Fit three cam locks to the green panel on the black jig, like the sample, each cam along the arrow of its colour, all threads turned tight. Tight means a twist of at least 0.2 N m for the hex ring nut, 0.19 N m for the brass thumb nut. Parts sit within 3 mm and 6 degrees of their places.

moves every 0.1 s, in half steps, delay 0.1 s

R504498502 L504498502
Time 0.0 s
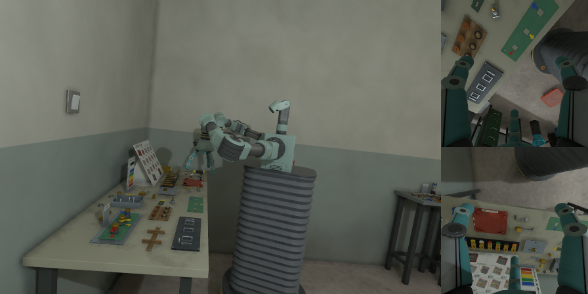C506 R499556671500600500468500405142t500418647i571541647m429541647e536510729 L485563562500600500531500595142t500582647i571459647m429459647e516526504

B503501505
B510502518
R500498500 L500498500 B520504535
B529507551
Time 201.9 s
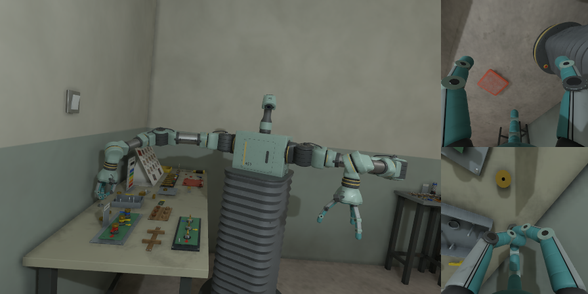C506 R370608538484599499402484491010t500513628i504501640m481511646e420531593 L626583470500600500407500537142t500582647i571459647m429459647e688529505

R500510504t500501498
R497524506t500501498
R495534506
R497538506
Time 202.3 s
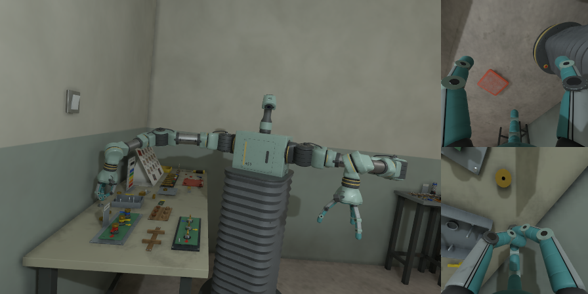C506 R369610538484599499402484491009t500513626i503501639m481511646e420532592 L626583470500600500407500537142t500582647i571459647m429459647e688529505

R500530504
R500522504
R502510500t500500501
hold
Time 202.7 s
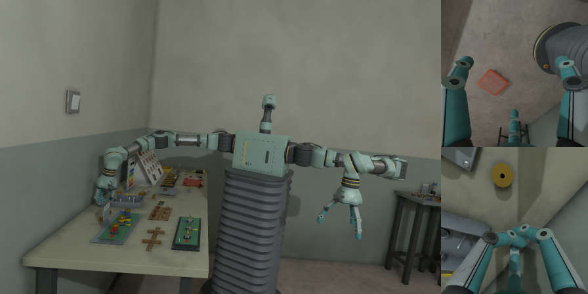C506 R369617539484599499402484491009t500513625i502500639m481511646e420535591 L626583470500600500407500537142t500582647i571459647m429459647e688529505

R511498493
R517496488t500499502
R522496482
R524496482t500499502
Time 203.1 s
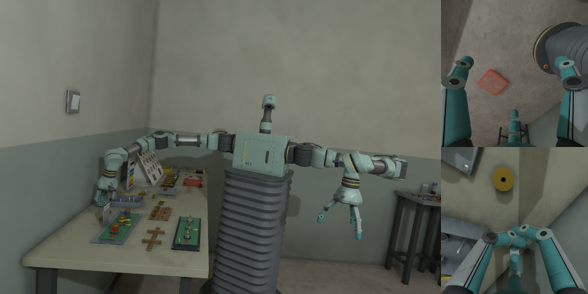C506 R370617537484599499402484491009t500514626i502500639m481511646e420535591 L626583470500600500407500537142t500582647i571459647m429459647e688529505

R524496482t500499503
R524498482t500499502
R522498482t500499500
R520498486t500499499
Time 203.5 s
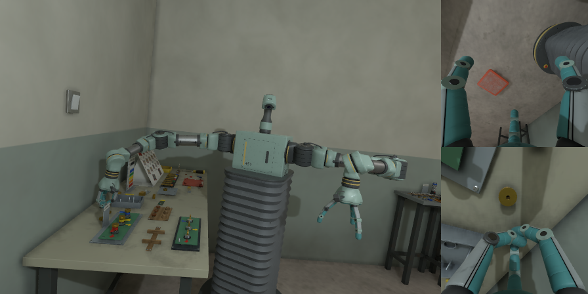C506 R374617534484599499402484491009t500514627i502500639m481511646e421535590 L626583470500600500407500537142t500582647i571459647m429459647e688529505

R513496491i490495491
R506494497
R502484500
R502472502t500500501
